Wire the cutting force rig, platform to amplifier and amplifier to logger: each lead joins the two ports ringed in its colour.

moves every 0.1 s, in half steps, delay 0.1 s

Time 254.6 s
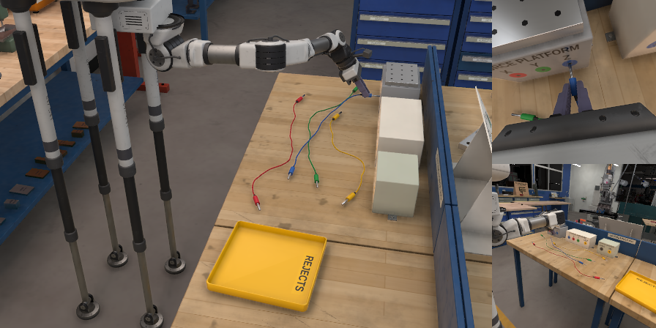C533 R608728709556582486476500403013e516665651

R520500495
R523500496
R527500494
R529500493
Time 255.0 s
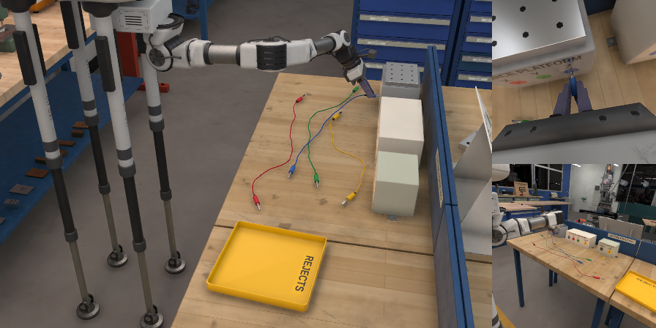C533 R611728708555582486476500403013e517666652

R529500493
R534500490
R530500492
hold
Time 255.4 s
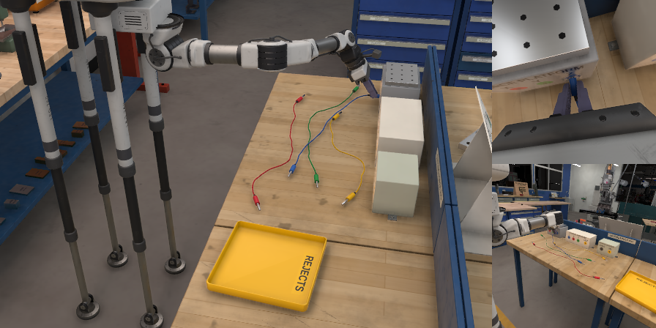C533 R614728708554583486476500403013e518667655

R517500495
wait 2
R511500498
R506500497
R500500500
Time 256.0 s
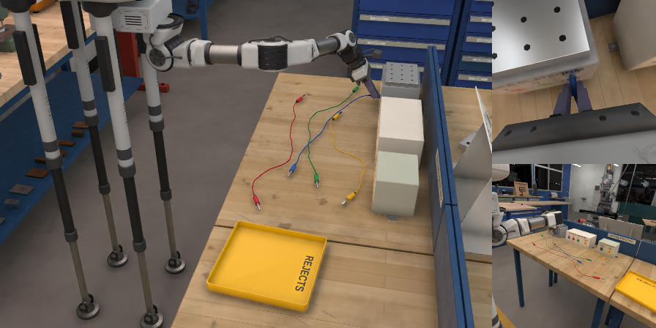C533 R615728708554583486476500403013e518667655

R496500501
hold
hold
R500498500
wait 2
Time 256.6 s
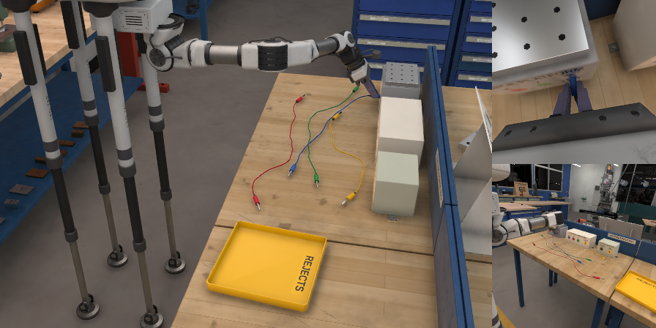C533 R615728708556582486476500403013e518666654

hold
R499500501500500500523
hold
hold
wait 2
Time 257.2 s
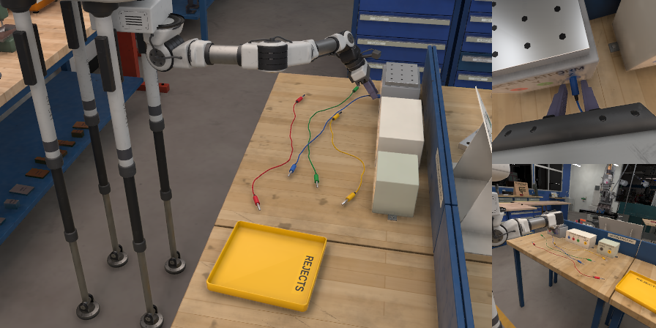C533 R614728708556582487476500403034e518666654

hold
R499498499
R493488501
R486476502
R468458494500502500500
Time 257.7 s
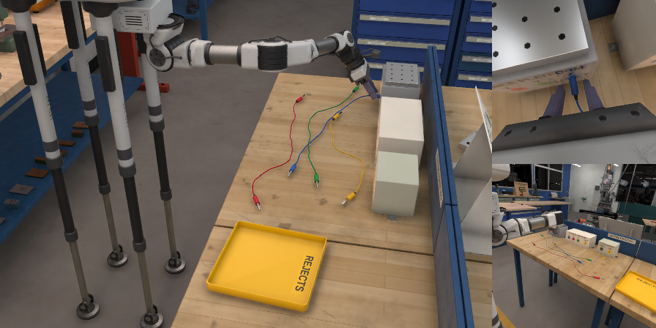C533 R614727708556582486476500403036e518666653

R450444478500506500500
R436454447500518500500
R425480417500532500500
R420498397500546500500
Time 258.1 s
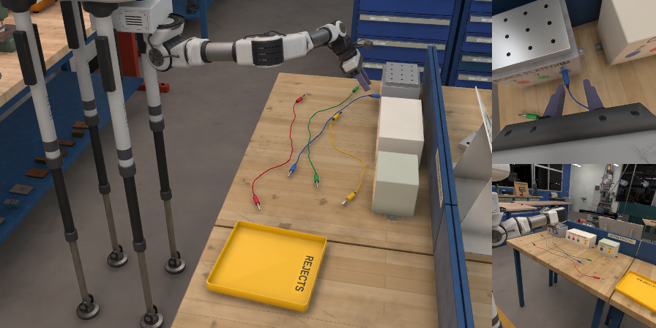C533 R604718703555582483471500404036e513659646

R419502390500556500500
R418504391500560503500
R418504391500562503500
R418504391499562501500
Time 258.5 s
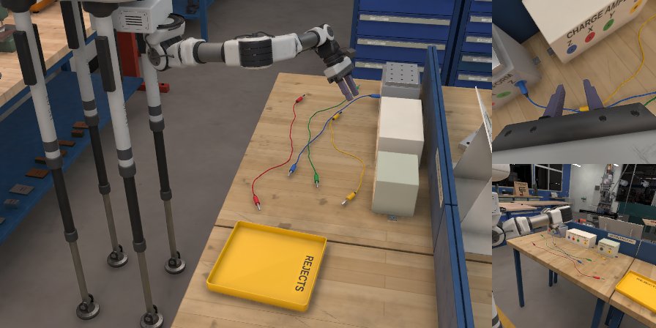C533 R587718681545582465438501422036e504655633

R418504391499562501500
R416504392499562501500
R416502392499560501500
R416504395500560500500
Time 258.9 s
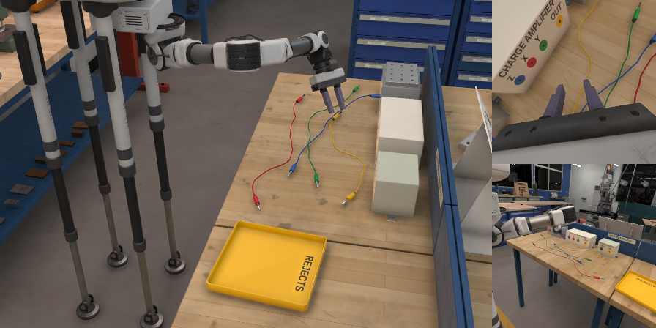C533 R570718658526582449410500456036e495653623

R416504395500562500500
R418506397500562503500
R418510397500560503500e443474470
R420518400500556500500e442468474
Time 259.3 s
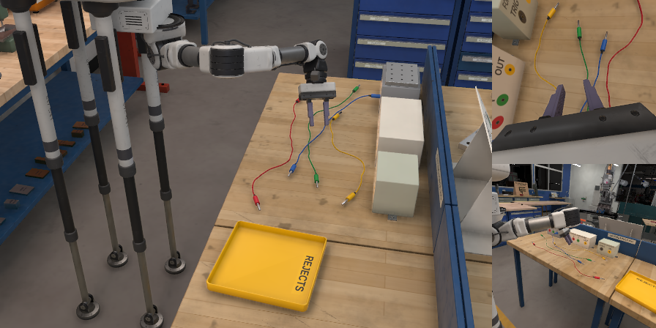C533 R553719636501582443400500498036e484653614

R421522404500550500500e441490470
R432530419500536500500
R445534436499522501500
R464526457
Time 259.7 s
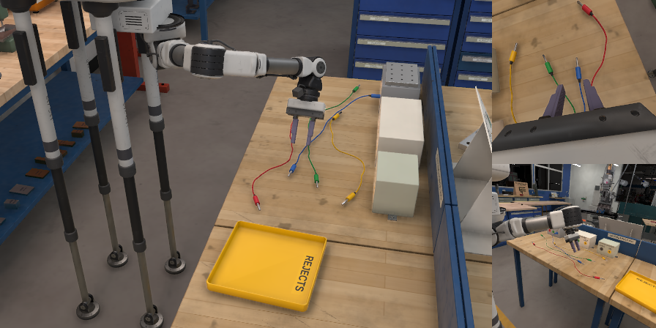C533 R537724616482582446405500533036e471651607

R477518475
R489510488
hold
hold
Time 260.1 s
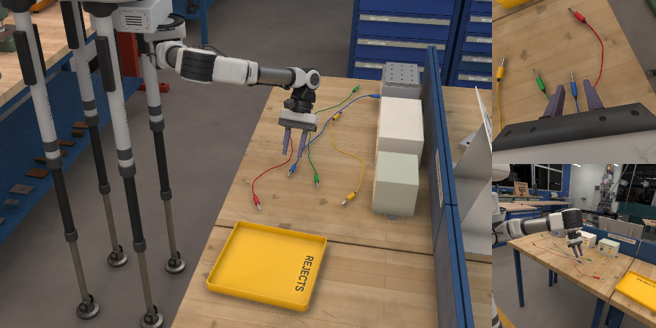C533 R531728610479582446407500536036e466652605

R500500500
hold
R501506499500502500500
R504520499
R507534499
R506544500500502500500
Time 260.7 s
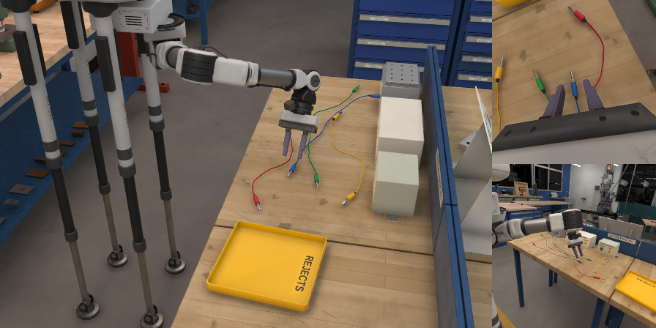C533 R531730610479582447407500537036e467653605

R503542500
R501532499
R501518499
R501508501
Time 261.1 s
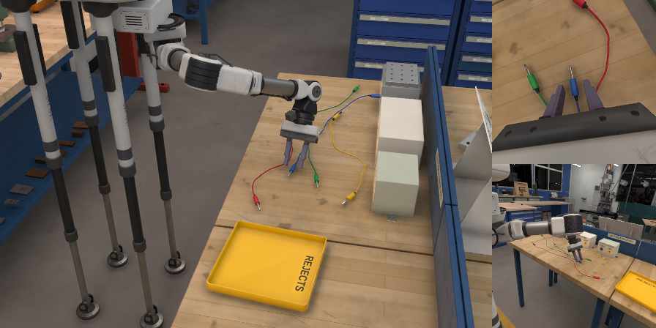C533 R532738609478582447408500538036e469658605

hold
hold
R500500500500500500464
hold
hold
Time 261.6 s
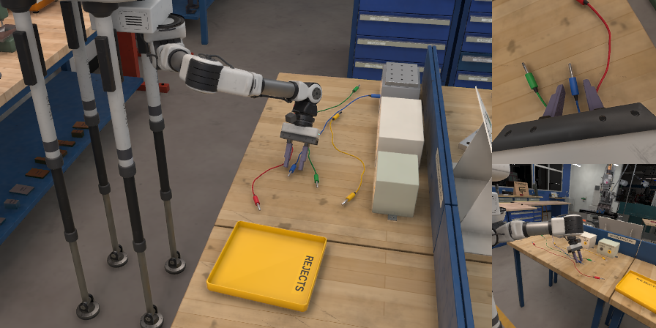C533 R532739610478582447407500538036e470658605

hold
hold
hold
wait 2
R504484504
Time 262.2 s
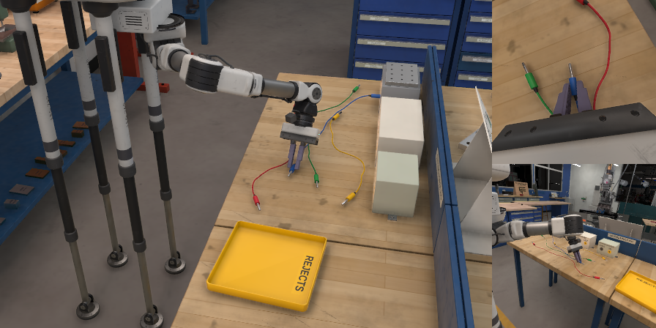C533 R532739610478582447408500538012e470659605

R511468512500498500500
R528452534500484500500
R547444555500468500500
R557454567500452500500
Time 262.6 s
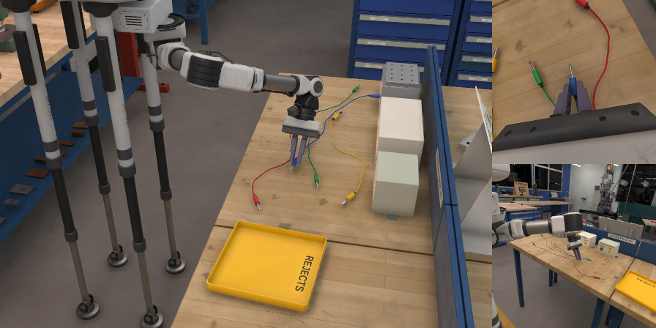C533 R535734613481582446406500534012e471655606

R560476573501440501500
R563492575501434499500
R564496577501432499500
R562498578501432499500
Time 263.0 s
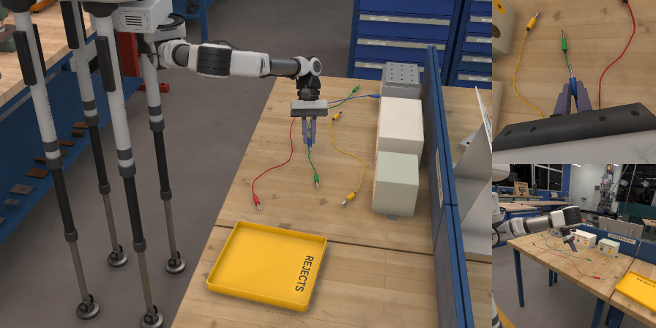C533 R548727628503582443400500494012e477651610

R562498578500434500500
R562500578500434500500
R562500581501432499500
R561498580501432499500
